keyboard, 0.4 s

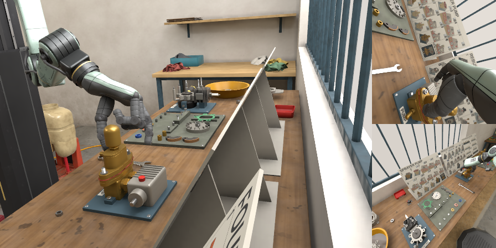R -154 247 637, 8 90 -42, 99 -2 13, 50, tips 20 11 149, 20 106 150, 8 53 89, -13 48 79. Base. Camera 363, -2 32 95, 100 7 0

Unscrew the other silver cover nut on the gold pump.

> a1 f1 w3 k3 e5 x23 thumb 0 12 0 index 0 -13 0
